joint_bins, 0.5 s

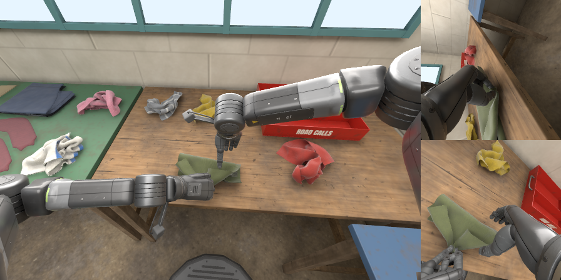R joints 106 15 -114 101 -102 68 -84, 445 -5 905, -29 3 -96, 95 -11 -29, 79, tips 15 0 124, 21 94 126, 4 94 126, -13 94 122, -27 93 108. L joints 53 48 -86 130 25 -46 -9, 359 51 828, 57 -2 -82, 3 100 0, 0, tips 13 -42 123, 16 -57 124, 7 -45 63, -10 -43 56, -22 -41 51. Torso joints 289. Base. Head 4 46. Camera 94 8 1377, 66 5 -75, 7 -100 0

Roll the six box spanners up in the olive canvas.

127 126 128 127 128 128 128 228 128 128 128 128 128 128 128 128 128 128 128 128 128 128 128 127 128 128 128 126 129 127 0 128 128 128 128 128 128 128 128 128 128 128 128 128 128 128 128 128 128 128 128 128
